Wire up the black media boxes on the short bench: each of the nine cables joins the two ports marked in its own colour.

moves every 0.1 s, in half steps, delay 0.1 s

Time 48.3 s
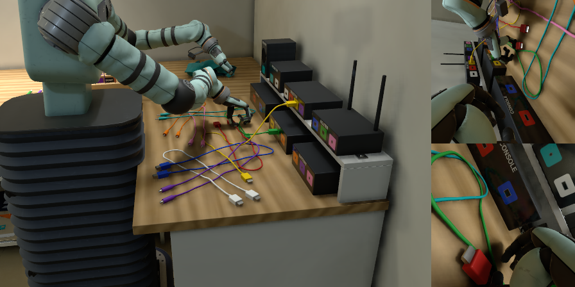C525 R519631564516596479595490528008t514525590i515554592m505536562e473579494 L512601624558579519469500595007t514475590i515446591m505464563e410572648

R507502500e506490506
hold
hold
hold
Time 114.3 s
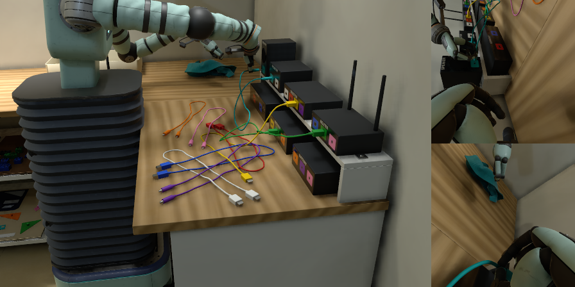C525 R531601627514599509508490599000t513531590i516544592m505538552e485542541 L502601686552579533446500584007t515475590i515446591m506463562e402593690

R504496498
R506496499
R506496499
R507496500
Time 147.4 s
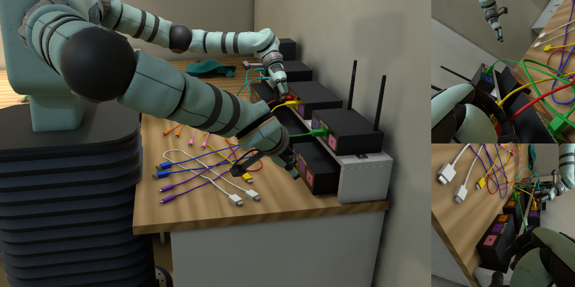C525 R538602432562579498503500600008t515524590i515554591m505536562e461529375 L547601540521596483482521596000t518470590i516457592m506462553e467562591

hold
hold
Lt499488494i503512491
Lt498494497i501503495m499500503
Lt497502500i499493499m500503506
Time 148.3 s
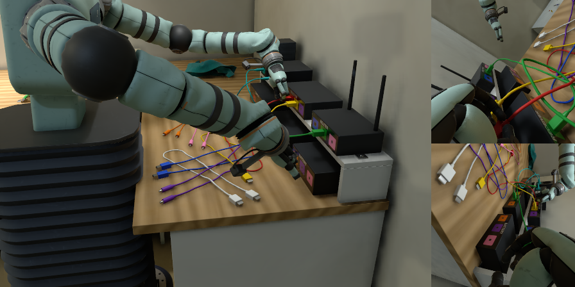C525 R538602432562579498503500600008t515524590i515554591m505536562e461528375 L547601540520596483482521596004t516473590i515448591m506463561e467562591

Lt497504501i499497501
Li500502500
Li500503500
L490486501t497501500
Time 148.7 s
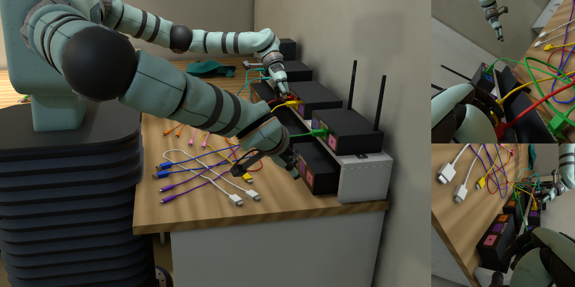C525 R538602432562579498503500600008t515524590i515554591m505536562e461528375 L547601540520596483482521596011t516477591i515444591m506463562e467562591

L474466500t497500500
L450456496
L421464494t501498500
L401476491
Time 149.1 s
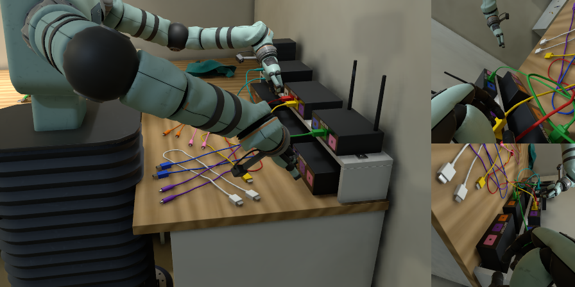C525 R539602432561579498503500600008t515524590i515554591m505536562e461528375 L540594539521596483482521596010t513477591i515446592m506463562e464561597

L393484488
L393490488t501499500
L396492488
L404494491
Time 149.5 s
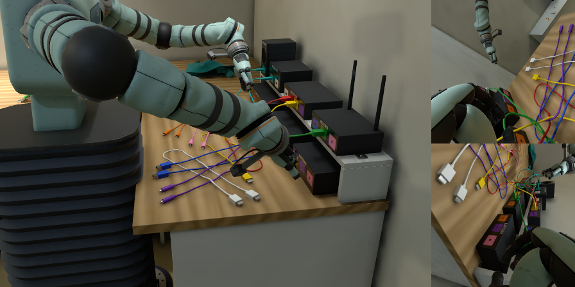C525 R538602432562579498503500600008t515524590i515554591m505536562e461528375 L517591536521596483481521596009t514476591i515446592m506463562e451562610

L416494491
L439496494
L471498498
hold
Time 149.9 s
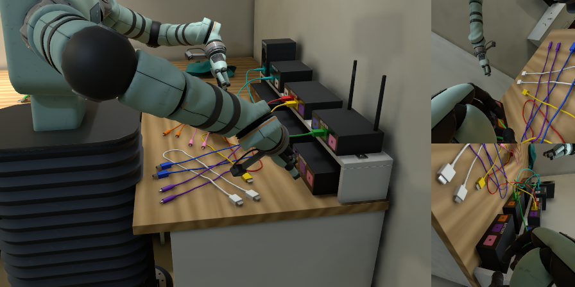C525 R538602432562579498503500600008t515524590i515554591m505536562e461528375 L502591534521596483482521596008t514475591i515446592m506463562e442562617

hold
hold
L497498498502504501500
L489510484504516500500
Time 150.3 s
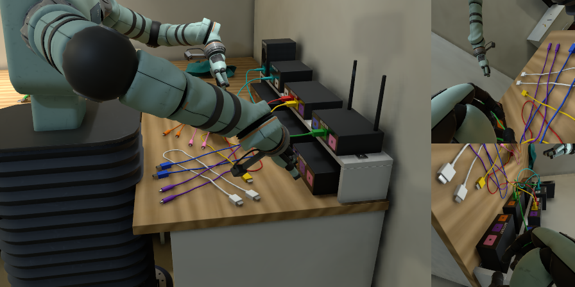C525 R539602432562579498503500600008t515524590i515554591m505536562e461528375 L502591534520596483482521596008t514475591i515446592m506463562e442562617

L477526459512540500500
L459542431521572497500
L439550406523606494500
L418550398521636490500
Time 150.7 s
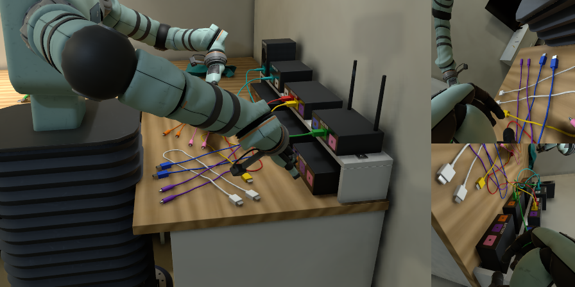C525 R538602433562579498503500600008t515524590i515554591m505536562e461528375 L496599523515598487523509597008t514475591i515446592m506463562e451563610

L406544402515660488500
L404534417506676490500e587472342
L411524438499678497500e572456337
L428518461497668508500e548450343
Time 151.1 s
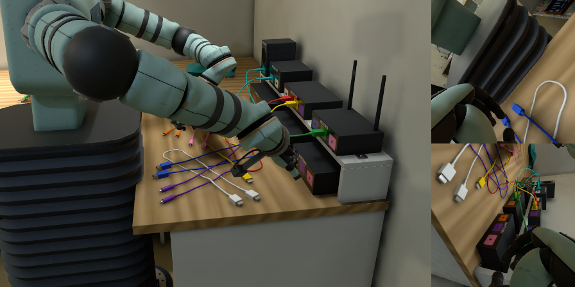C525 R539602432562579498503500600008t515524590i515554591m505536562e461528375 L476608502504598483600498509008t514475591i515446592m506463562e472562581

L447512478499648516500e527452358
L467504488501618520500e508458384
L482502495503584518500e499470416
L491500499501548510500e497482453
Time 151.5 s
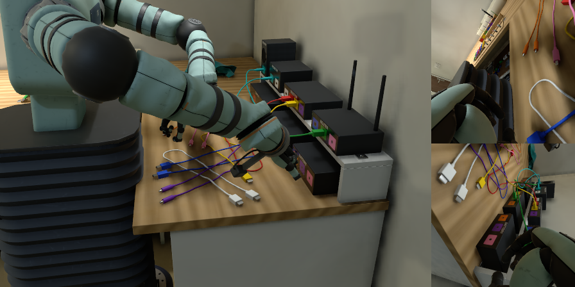C525 R539602432562579498503500600008t515524590i515554591m505536562e461528375 L466611497476597493559509419008t514475591i515446592m506463562e479552550

L494498501500518504500
hold
hold
hold
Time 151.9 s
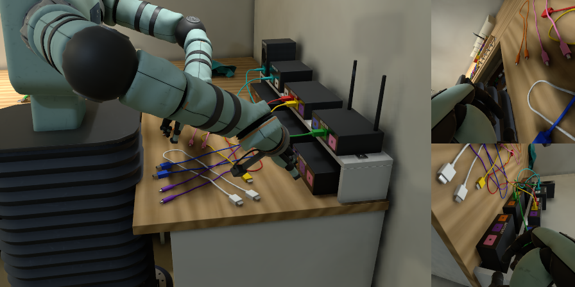C525 R539602432562579498503500600008t515524590i515554591m505536562e461528375 L465611497471596496546511412008t514475591i515446592m506463562e479549544

L499524502
L499548502
L499548502
L496538502
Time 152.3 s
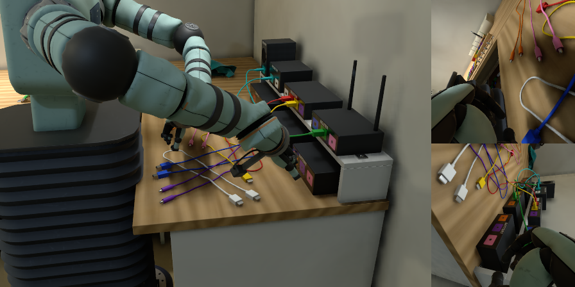C525 R538602432562579498503500600008t515524590i515554591m505536562e461528375 L465618497471596497546511412008t514475591i515446592m506463562e477554544

L496522502
hold
hold
hold
L501514503499502502500
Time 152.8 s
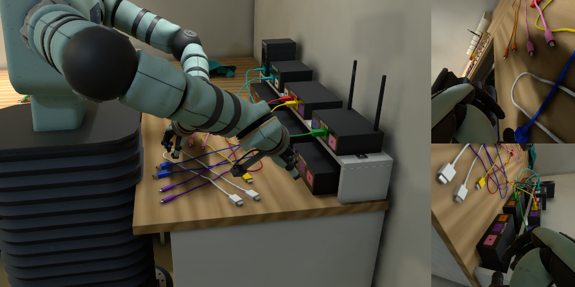C525 R538602432562579498503500600008t515524590i515554591m505536562e461528375 L465623497471596496546511412008t514475591i515446592m506463562e475558543

L500532504
L498534503499502502500
L499528502
L499520502
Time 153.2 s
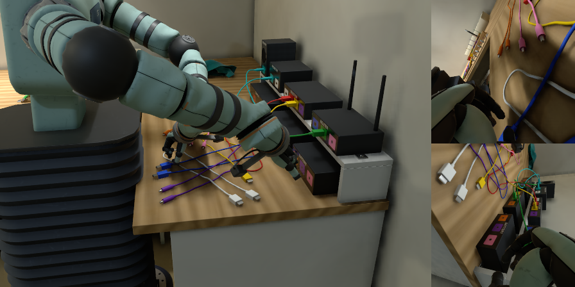C525 R539602432562579498503500600008t515524590i515554591m505536562e461528375 L465628497470595496545511411008t514475591i515446592m506463562e473562542

L499514502
hold
L496502502
hold
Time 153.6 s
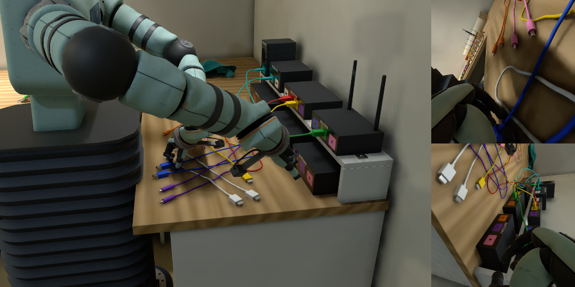C525 R538602432562579498503500600008t515524590i515554591m505536562e461528375 L465632497470595496545511411007t514475590i515446592m506463562e472565542

hold
Lt501499501i501503500
Lt501497501i501505500
hold
Li500505500
Lt500498501i500505500
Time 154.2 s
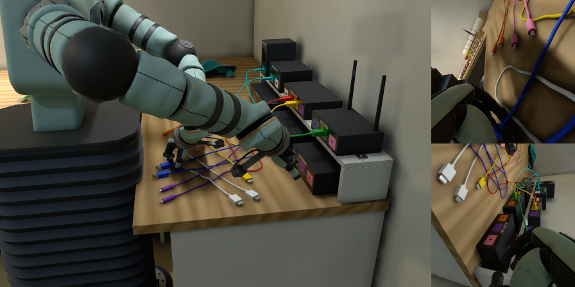C525 R538602432562579498503500600008t515524590i515554591m505536562e461528375 L465632497470595496545510411004t514473590i515450592m506463562e472565542

Li500505500
Lt501503501i501505500
Lt501499500i500502499
Lt501493497i501506496m500500498
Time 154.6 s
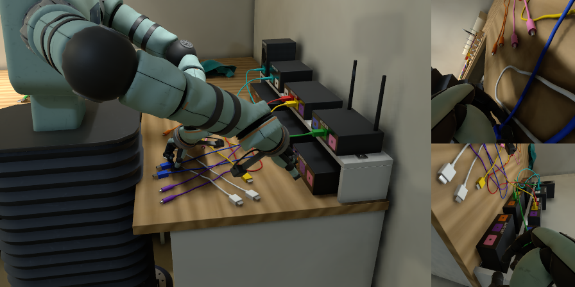C525 R538602432562579498503500600008t515524590i515554591m505536562e461528375 L465632497470595496545510411000t514472590i516455592m506463562e472565542

Lt502488494i502509493m500500497
Lt502487494i502511493
L498494503m500500497
L498490503i502511494
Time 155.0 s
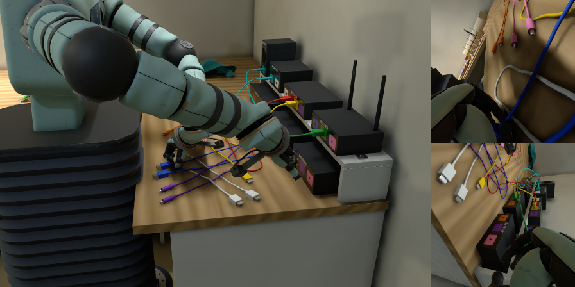C525 R539602432562579498503500600008t515524590i515554591m505536562e461528375 L465632497470595496545511411000t514469589i516456590m506463560e472565542

L499482502t502490496i502510495m500500497
L499474502t501494498i501506497
L499468502t501495498i501505498m500500497
L497468501t501494498
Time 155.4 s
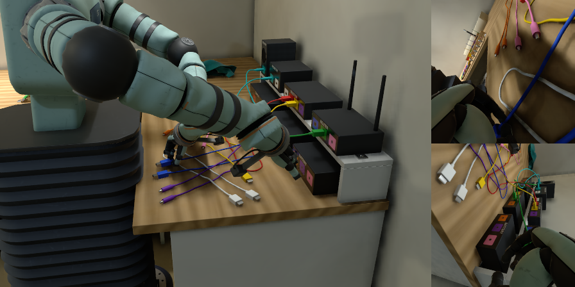C525 R538602432562579498503500600008t515524590i515554591m505536562e461528375 L465629497470595496545510411000t514470590i517457591m506463557e473563542

L497478501m500500498
L498490503499500502500i500506497m500500498
L498496503
hold
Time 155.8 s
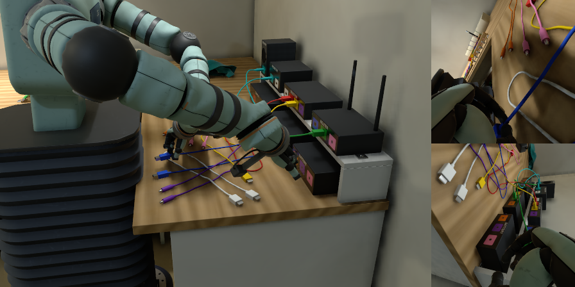C525 R538602432562579498503500600008t515524590i515554591m505536562e461528375 L465625497470595496545510411000t514470590i516456591m506463554e475559543

R496500502499498502500 L499494502500498500500
R485524497500490507500 L506478513500488500500
R474546495500480512500 L512462529500474500500
R474548495500478512500 L520470546500456500500t501492497i501507496m500499499
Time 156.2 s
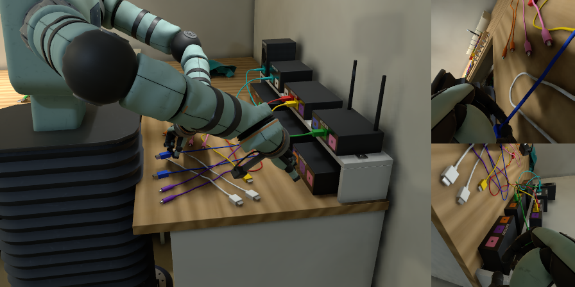C525 R537604432560580500500500600008t515524590i515554591m505536562e460531375 L466623498470595495548510413000t514470590i516456592m506463553e476558545

R478538498500482512500 L528484561500440500500t502491496i502508495
R486520500500490507500 L532494568500434500500t502490495i502509494
L532498568500434500500t502491496i502509495
L531498567500436500500t501493497i501506496
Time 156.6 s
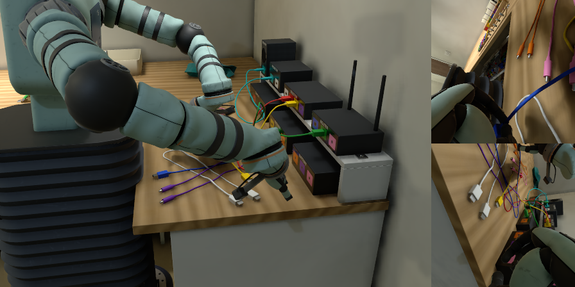C525 R533613431553585508487500599008t515524590i515554591m505536562e460539375 L472619510475595483579510440000t514470590i516456591m506462552e477557566

L531498567501436498500
L532498565501436498500
L532498565500436500500
L533498567500436500500
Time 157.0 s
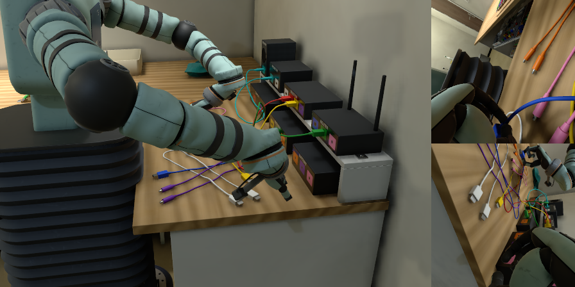C525 R533613431553585508486500599008t515524590i515554591m505536562e460539375 L479619524487596473599509486000t514470590i516456591m506462552e471558588

L532498568500434500500
L532498568500434500500
L533498567501436498500
L532498565501436498500
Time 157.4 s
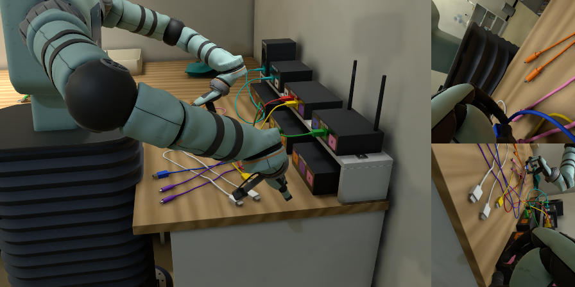C525 R533613431553585508486500599008t515524590i515554591m505536562e460539375 L487619539502596471593509535000t514470590i516456591m506462552e459558605

L532498568501436498500
L533498567500436500500
L533498567500434500500
L533498567501434498500
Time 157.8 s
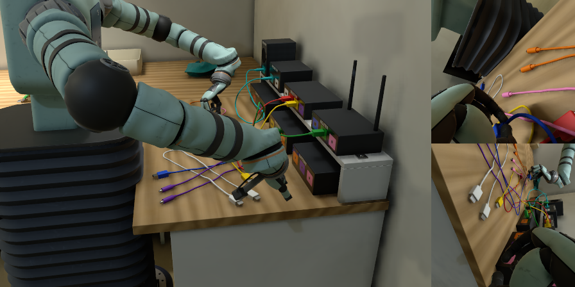C525 R533613431553585508486500599008t515524590i515554591m505536562e460539375 L495619554515596476565509575000t514470590i516456591m506462552e447556617

L532496565501436498500t502492496i502508495
L531496567501436498500t502491496i502509495
L532498568501434498500t502489495i502510494
L537502569500434500500t502488494i502511493
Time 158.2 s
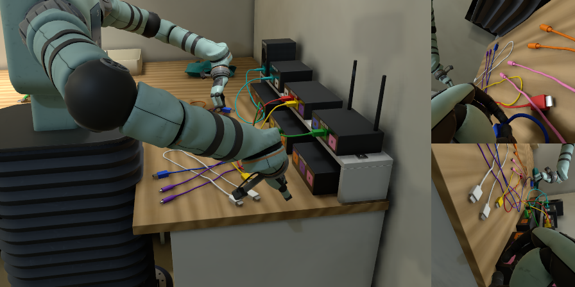C525 R533613431553585508486500599008t515524590i515554591m505536562e460539375 L503619570525596487521508598000t514470590i516456591m506462552e436554624

L544506564500438500500t502487493i503512492
L559518549501456498500t502486492i502513491e515506491
L567530533503474499500
L562524518
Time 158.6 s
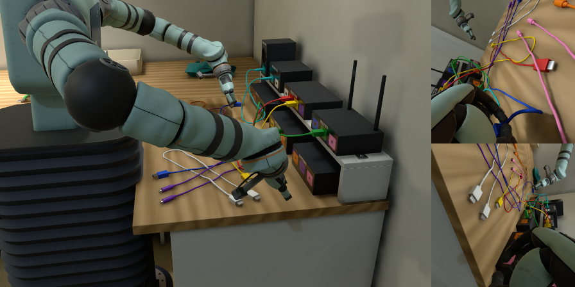C525 R533613431553585507487500599008t515524590i515554591m505536562e460539375 L513621584528596499477508597000t514469590i516457591m506462552e433553625

L546512506500498500500
L524502499
L506498499501500498500
L498496499t502488494i502511493
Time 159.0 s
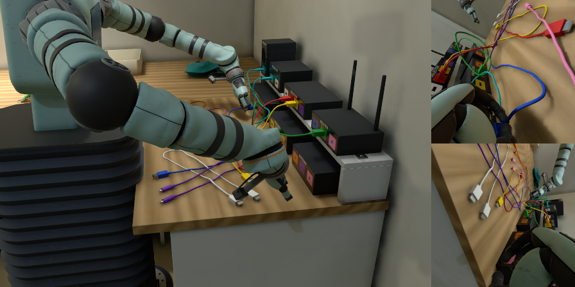C525 R533613431553585507487500599008t515524590i515554591m505536562e460539375 L524625587527596500472507596000t514469590i517457591m506462552e441557620

Lt501492497i501508496
Lt501494498i501506497
Lt501494497
R500498500 L500498500t501493497i501507496
